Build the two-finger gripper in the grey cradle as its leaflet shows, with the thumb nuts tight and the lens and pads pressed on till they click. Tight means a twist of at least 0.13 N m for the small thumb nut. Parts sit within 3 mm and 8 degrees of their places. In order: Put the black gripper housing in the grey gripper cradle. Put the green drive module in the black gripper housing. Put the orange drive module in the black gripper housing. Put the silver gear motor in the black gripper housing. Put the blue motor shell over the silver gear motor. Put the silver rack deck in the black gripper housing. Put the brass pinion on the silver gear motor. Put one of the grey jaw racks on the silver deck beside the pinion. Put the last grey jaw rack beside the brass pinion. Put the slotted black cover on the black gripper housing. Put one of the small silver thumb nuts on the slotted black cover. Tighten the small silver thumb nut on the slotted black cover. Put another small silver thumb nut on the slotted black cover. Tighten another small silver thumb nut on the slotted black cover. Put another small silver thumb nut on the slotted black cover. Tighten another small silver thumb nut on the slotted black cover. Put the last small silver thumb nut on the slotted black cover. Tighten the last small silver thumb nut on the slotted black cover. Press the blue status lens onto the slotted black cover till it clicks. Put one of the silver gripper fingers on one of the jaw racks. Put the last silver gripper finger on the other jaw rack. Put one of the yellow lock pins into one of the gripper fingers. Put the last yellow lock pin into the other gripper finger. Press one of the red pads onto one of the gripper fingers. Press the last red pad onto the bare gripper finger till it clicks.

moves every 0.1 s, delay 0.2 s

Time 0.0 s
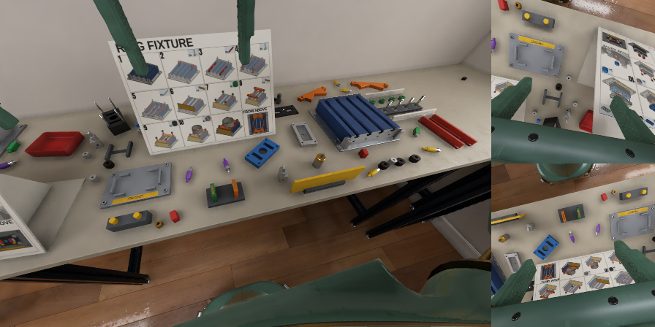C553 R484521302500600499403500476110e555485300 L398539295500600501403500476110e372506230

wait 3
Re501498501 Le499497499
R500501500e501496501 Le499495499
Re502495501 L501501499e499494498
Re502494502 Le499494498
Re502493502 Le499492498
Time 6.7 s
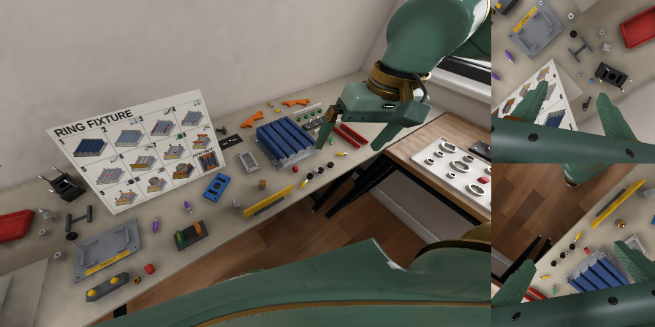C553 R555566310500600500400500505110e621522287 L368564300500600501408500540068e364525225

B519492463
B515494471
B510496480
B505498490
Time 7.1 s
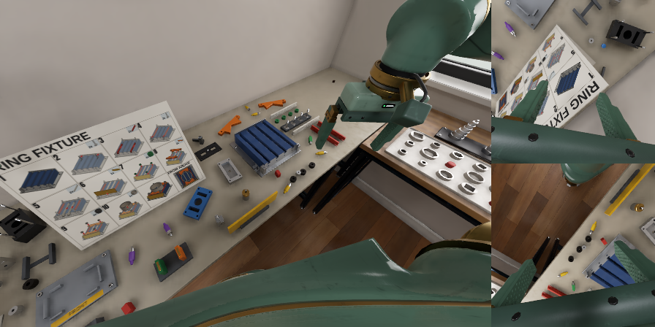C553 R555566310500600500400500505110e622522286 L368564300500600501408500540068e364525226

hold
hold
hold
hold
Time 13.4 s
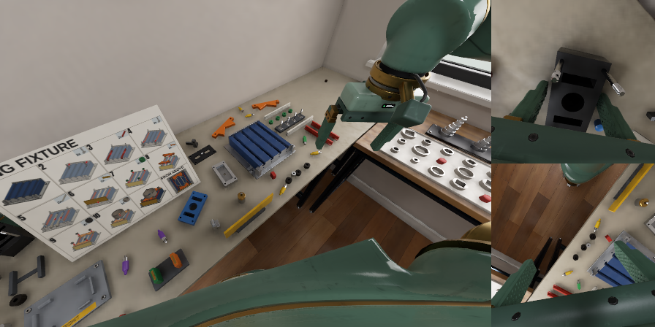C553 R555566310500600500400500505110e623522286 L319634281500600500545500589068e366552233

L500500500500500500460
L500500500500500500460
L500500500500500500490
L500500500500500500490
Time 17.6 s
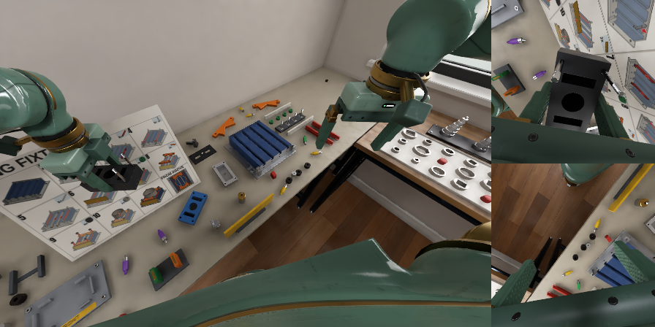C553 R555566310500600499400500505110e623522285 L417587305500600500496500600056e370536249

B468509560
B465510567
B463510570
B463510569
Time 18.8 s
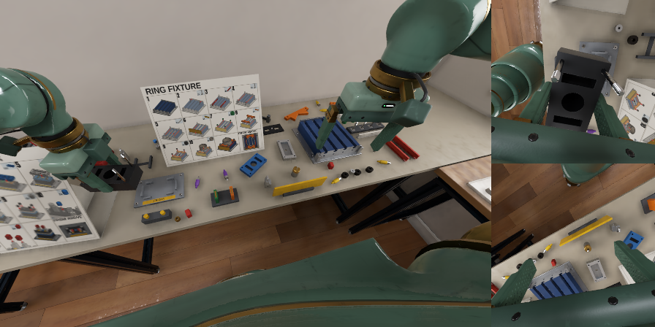C553 R555565310500600500400500505110e623522287 L417587306500600500496500600056e371536250

hold
hold
hold
hold
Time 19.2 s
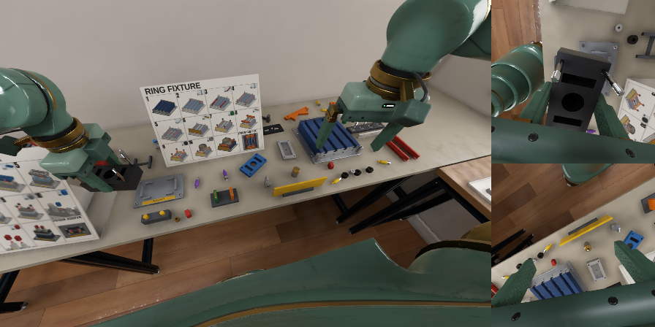C553 R555565310500600500400500505110e623522286 L417587305500600500496500600056e370536250

hold
hold
L501507507500498500500
L503517516500497500500
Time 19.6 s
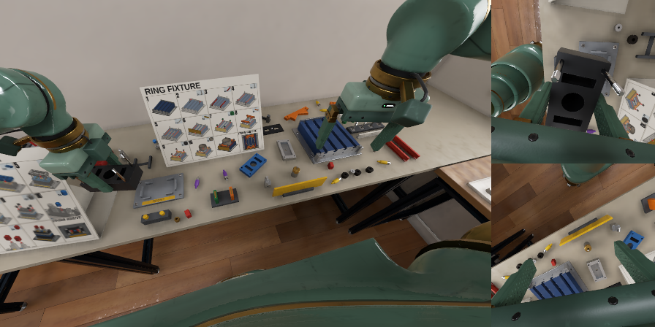C553 R555565310500600500400500505110e623522286 L417587305500600500496500600056e370536250

L504526524500496500500
L504531528500494500500
L504536527501493500500
L503538523501493500500
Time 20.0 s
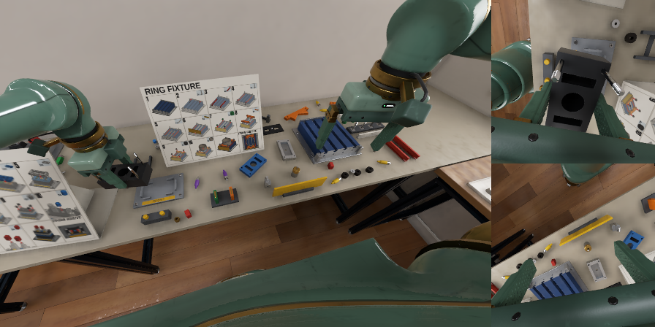C553 R555565310500600500400500505110e623522286 L418597313500600499491501600056e373540255

L502539515501494500500
L502538508501495500500
L501532503501495500500
L500523500500496500500
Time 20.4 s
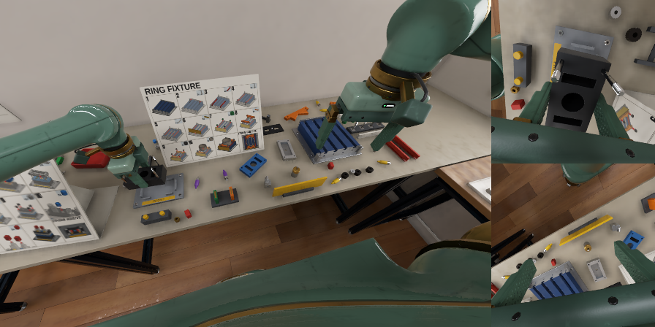C553 R555565310500600500400500505110e623522286 L419614322500600500481500598056e379550262

L500511499
L500502499
hold
hold
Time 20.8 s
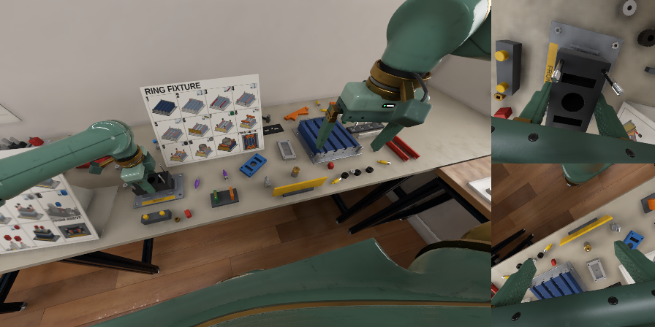C553 R555565310500600500400500505110e623522286 L420623323500600500477500597056e381556262

hold
hold
L500498499
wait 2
L501506501
L501513503
L501509503
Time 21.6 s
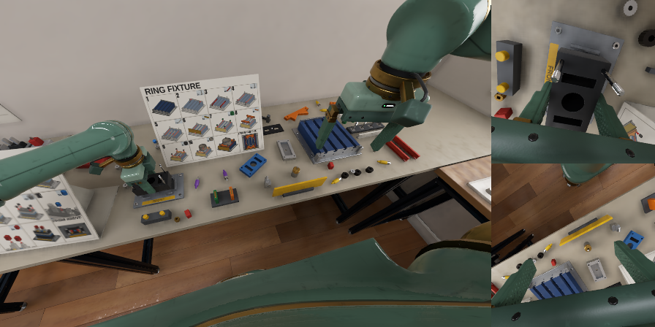C553 R555565310500600500400500505110e623522286 L420624323500600500477500597056e381556262

L500501501
hold
L500498499
hold
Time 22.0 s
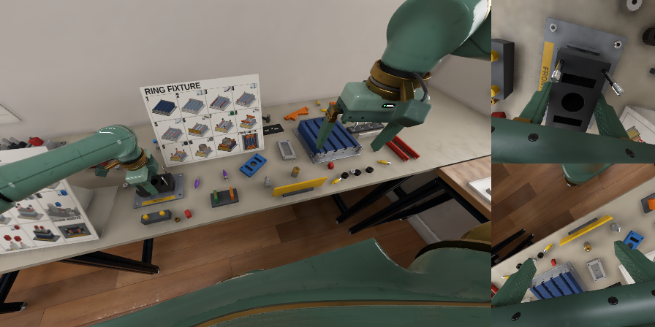C553 R555565310500600500400500505110e623522286 L420628324500600500477500597056e382558263

L500500500
L500501500
L501501500
L501501499
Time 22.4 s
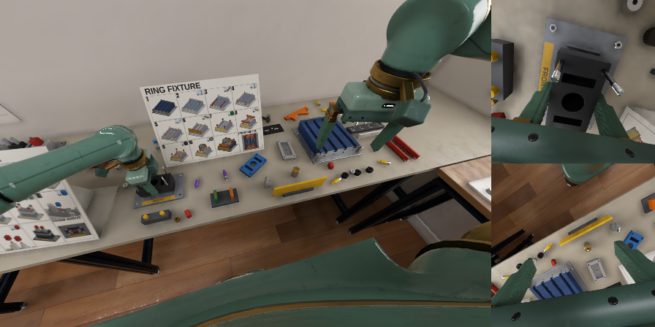C553 R555565310500600500400500505110e623522286 L420628324500600500477500597056e382558263

L500502499
L500503500
L500503500
L500504499
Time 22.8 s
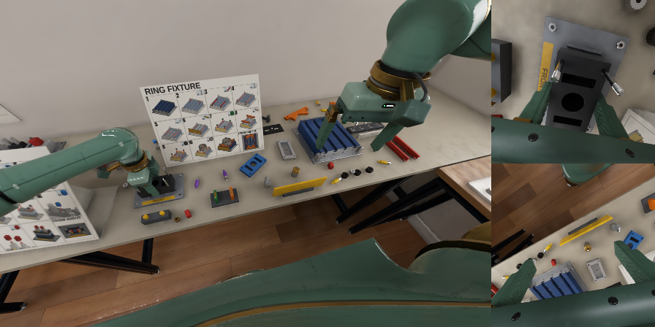C553 R555565310500600500400500505110e623522286 L420630324500600500477500597056e383559263

L500504499
L501503499
hold
L500503499
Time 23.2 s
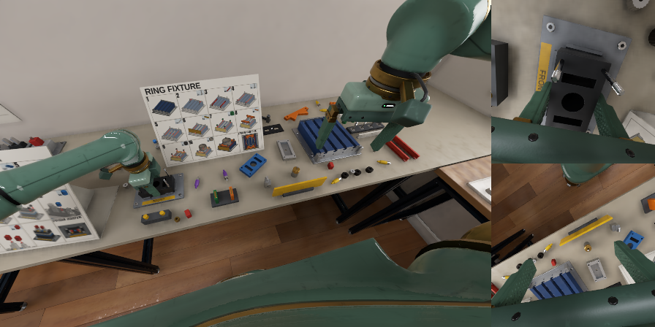C553 R555565310500600500400500505110e623522286 L420632324500600501477499597056e383560263

hold
hold
L500498500500500500500
hold
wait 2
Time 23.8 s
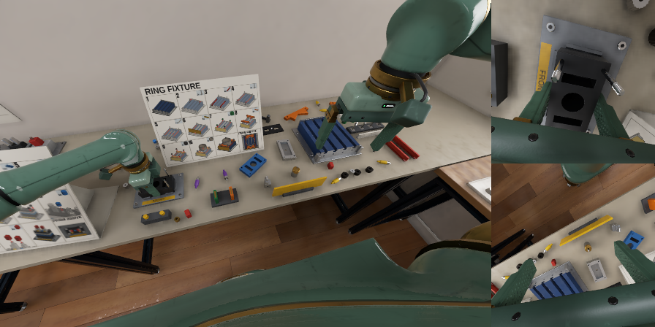C553 R555565310500600500400500505110e623522286 L420631324499600501477499597056e383560263

L500498499
hold
hold
hold
L500499500500500500514
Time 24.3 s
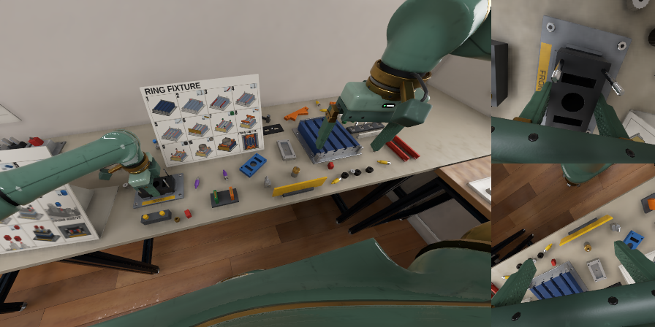C553 R555565310500600500400500505110e623522286 L420631324499600501477499597056e383560263

L501499500500500500509
hold
L500500499
L500497499
L500484499499500499500
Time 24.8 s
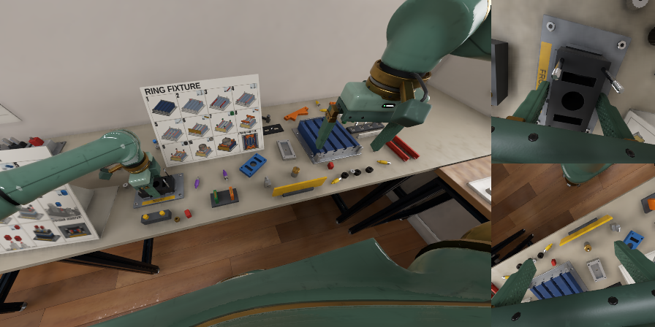C553 R555565310500600500400500505110e623522286 L420631324499600501477499597065e383560263

L500471499
L499465499
L500465500500499501497
L501467500500493501500
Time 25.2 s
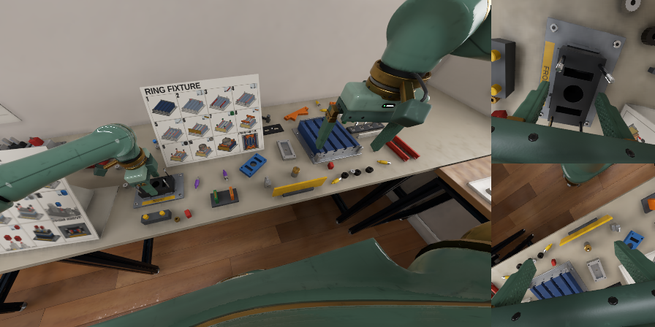C553 R555565310500600500400500505110e623522286 L420625324500600500477500597065e381557263

L504471499499486500495
L512481496499482500500
L520491494500481500496
L525497492500481500500
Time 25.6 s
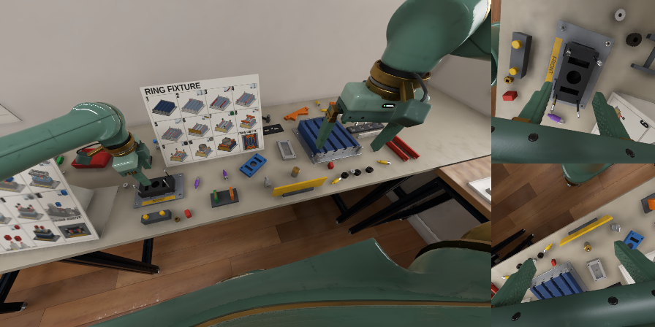C553 R555565310500600500400500505110e623522286 L420610324500600500466500594057e380549263

L527499492499481500496
L528500492499481500500
L528499492500481500496
L528499492500481500500
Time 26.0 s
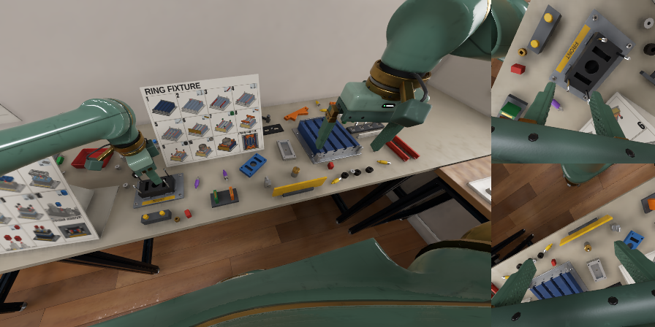C553 R555565310500600500400500505110e623522286 L431608320500600500441500580049e382546267

L528500492500481499496
L528499492500481499500
L527499491499481500496
L528499491499481500500
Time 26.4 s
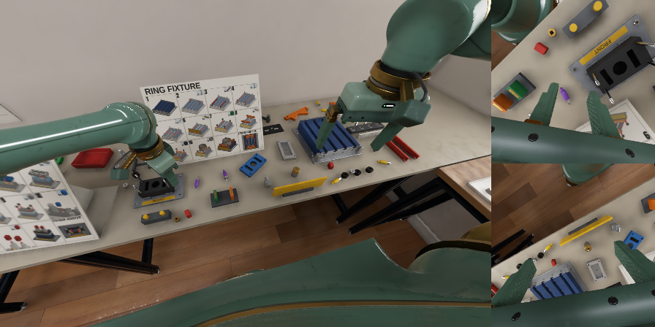C553 R555565310500600500400500505110e623522286 L443608317500600501420500560041e387544272

L528500492500481500496
L528500492500481500500
L527499492500481500496
L527499492500481500500
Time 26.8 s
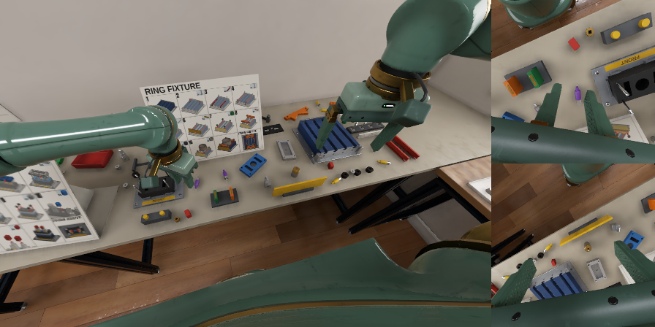C553 R555565310500600500400500505110e623522286 L455608314500600500406500534033e393541278

L528500492500481499497
L526502492500481499500
L522505493499481500496
L515511495499482500500
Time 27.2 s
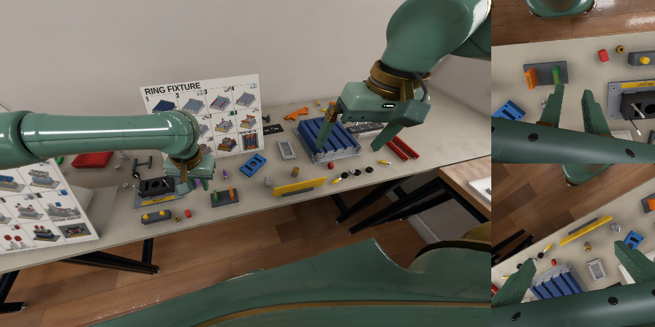C553 R555565310500600500400500505110e623522286 L467608310500600500400500505026e401538284

L509514497500484500500
L503510498500491500500
hold
hold
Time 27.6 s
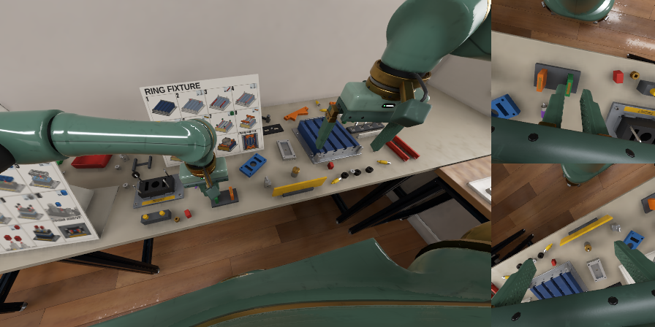C553 R555565310500600500400500505110e623522286 L474613308499600500402499478022e408539287

hold
L499508508
L498516516
L498521514500501499500
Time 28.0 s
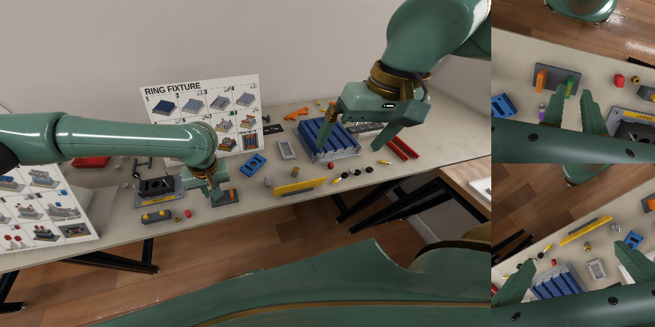C553 R555565310500600500400500505110e623522286 L475614308500600500403500476022e408539287

L499521507
L499513502
hold
hold
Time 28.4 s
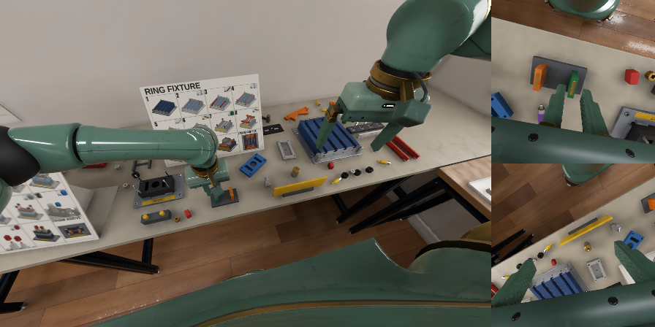C553 R555565310500600500400500505110e623522286 L474622313500600499403500477022e410546287

hold
L500505500
L501511499
L501513499
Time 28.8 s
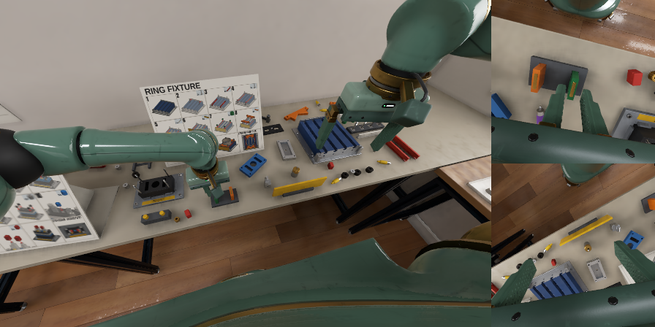C553 R555565310500600500400500505110e623522286 L474623314500600500403500477022e409547287

L500511499
L500506500
L500502500
hold
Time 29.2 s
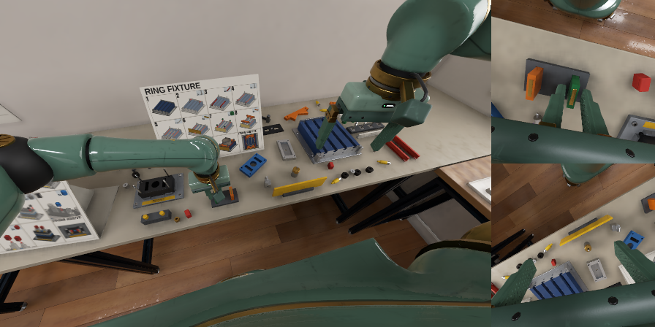C553 R555565310500600500400500505110e623522286 L474628313500600500403500477022e410550287

L500499499501500500478
hold
L500500500
L500500500
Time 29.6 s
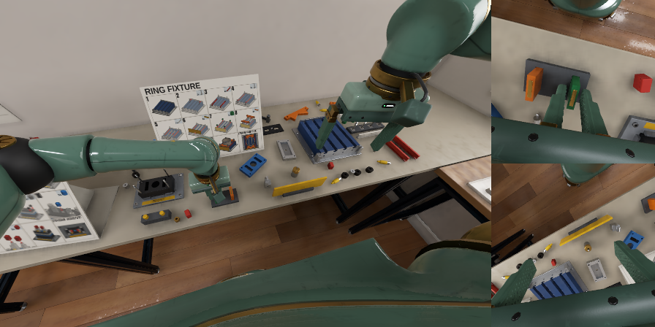C553 R555565310500600500400500505110e623522286 L474629313500600500403500477009e410550287

hold
hold
L500486500
L500472500
L499459500
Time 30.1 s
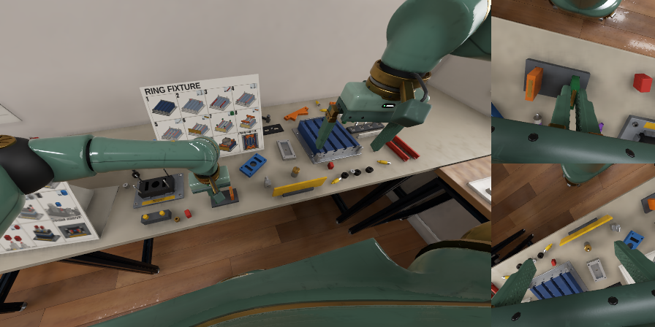C553 R555565310500600500400500505110e623522286 L474628313500600500403500477009e410550287

L498453499e495471500
L492452500
L483457502
L468472504
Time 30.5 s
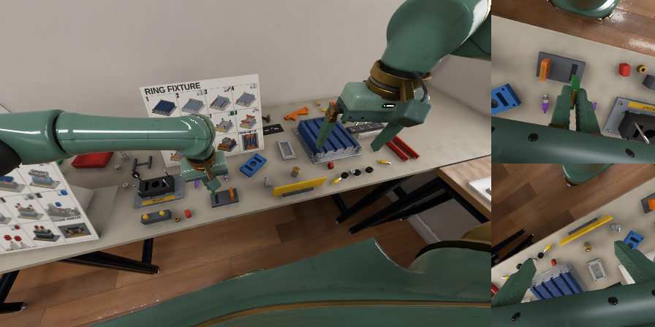C553 R555565310500600500400500505110e623522286 L473610313501600501403501477009e408540287

L455488506
L449497507
L449500507
L449500506
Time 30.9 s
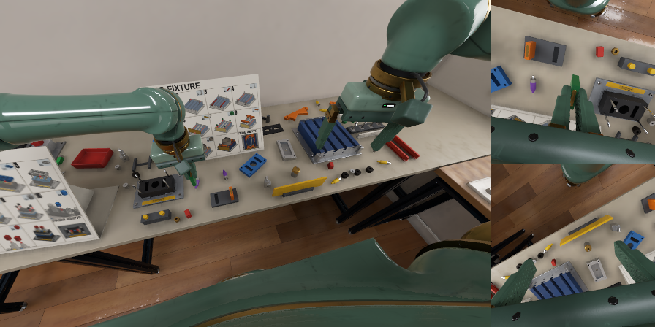C553 R555565310500600500400500505110e623522286 L458600316501600501403501477009e397532281

L450499506500500501500
L450500506
L450501507
L451501507
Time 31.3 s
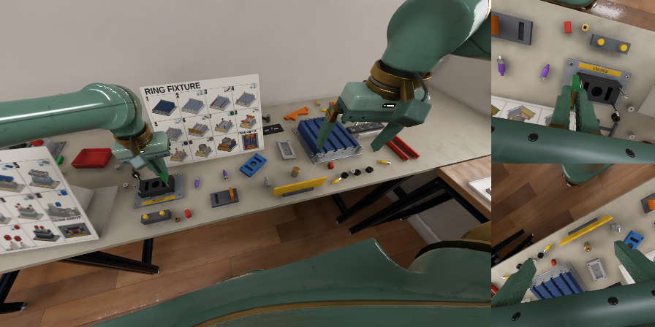C553 R555565310500600500400500505110e623522286 L436600319501600500403501477009e384533270

L456504505
L470511503
L485517502
L494512501
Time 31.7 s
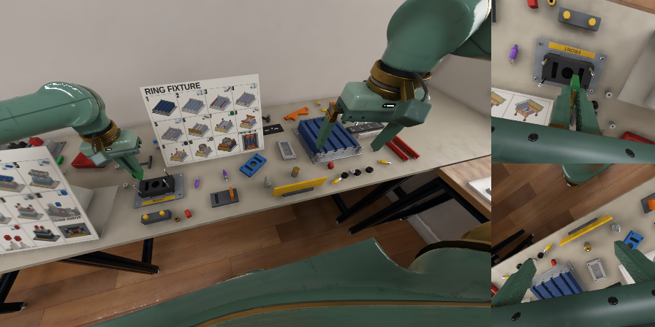C553 R555565310500600500400500505110e623522286 L415601322501600500403501477009e377535261

hold
hold
hold
L501507500
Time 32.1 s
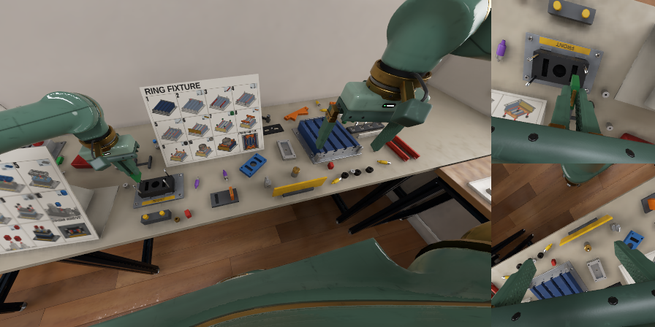C553 R555565310500600500400500505110e623522286 L413605322500600500403500477009e376538260

L501515500
L500518500
L499518499
L499517499
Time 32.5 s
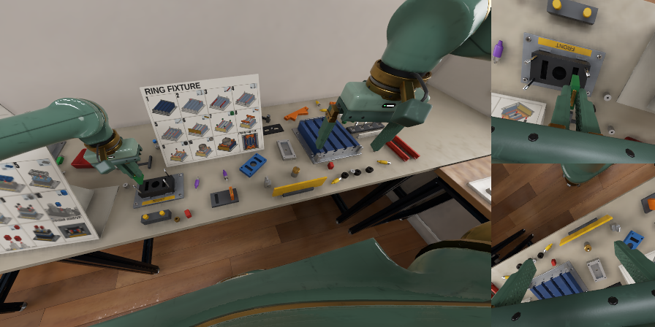C553 R555565310500600500400500505110e623522286 L413610322500600500403500477009e377540261

L499516499
L500509500
hold
hold
